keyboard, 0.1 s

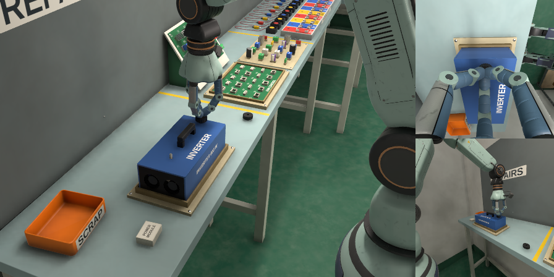R -14 502 889, 0 100 1, 59 1 -81, 0, tips 0 -7 144, 5 3 144, -6 3 144. Base. Camera 613, 0 54 84, 100 0 0

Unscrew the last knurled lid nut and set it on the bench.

-
